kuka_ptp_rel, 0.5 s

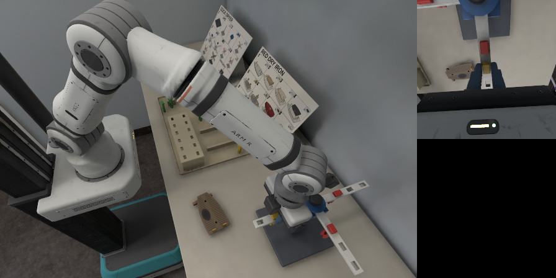R joints 40 36 89 0 56 -40, 514 -374 240, 0 1 -100, 1 -100 -1, 17. Torso joints 569. Base. Camera 305 -519 811, 16 60 -78, 95 -31 -4

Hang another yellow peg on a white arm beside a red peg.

PTP_REL {A1 -0.61, A2 -1.76, A3 -0.73, A4 -0.21, A5 2.70, A6 -0.27}
GRIP(21.8)
